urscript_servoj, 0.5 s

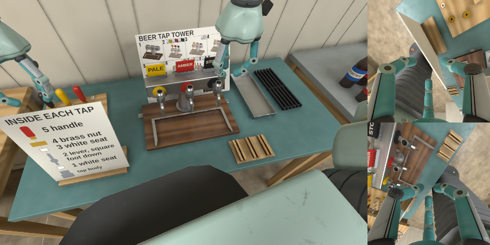R joints 116 54 -92 119 -110 123 31, 396 -260 370, 0 0 -100, -99 14 0, 24, tips 0 -20 147, 17 10 147, -17 10 146. L joints 103 33 -86 85 -127 142 -7, 496 200 351, -21 3 -98, 97 -13 -21, 59, tips 0 38 146, 32 -18 147, -32 -19 146. Torso joints 386. Base. Head -21 54. Camera 95 -27 650, 54 -21 -81, -35 -94 0
servoj([2.0226, 0.9503, -1.6049, 2.0723, -1.9270, 2.1543, 0.5463]) # right
rq_move(213) # right
set_thumb([0.000, -0.020, 0.147]) # right
set_index([0.017, 0.010, 0.147]) # right
set_middle([-0.017, 0.010, 0.146]) # right
servoj([1.7950, 0.5842, -1.5005, 1.4899, -2.2136, 2.4822, -0.1276]) # left
rq_move(149) # left
set_thumb([0.000, 0.038, 0.146]) # left
set_index([0.032, -0.018, 0.147]) # left
set_middle([-0.032, -0.019, 0.146]) # left
set_torso([0.386])
set_base([0.000, 0.000, 0.0000])
set_head([-0.3604, 0.9462])

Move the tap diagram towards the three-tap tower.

set_index([0.016, 0.010, 0.146]) # right
servoj([1.7767, 0.5825, -1.4940, 1.4943, -2.2180, 2.4697, -0.1139]) # left
set_thumb([0.000, 0.038, 0.147]) # left
set_index([0.032, -0.019, 0.147]) # left
set_middle([-0.032, -0.019, 0.147]) # left
set_base([0.000, 0.000, -0.0001])
set_head([-0.3588, 0.9454])
